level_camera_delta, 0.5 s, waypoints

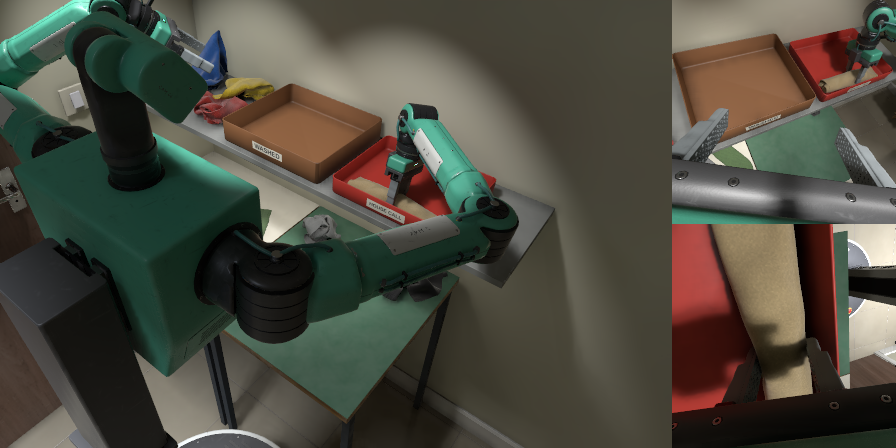R 173 778 989, -17 96 -21, -58 -27 -77, 45. L -286 474 1110, 74 61 27, 34 0 -94, 110. Base. Camera 1960, 2 66 75, 100 -3 0

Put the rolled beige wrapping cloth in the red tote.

R503501504512500492508 L500500500 B500500500
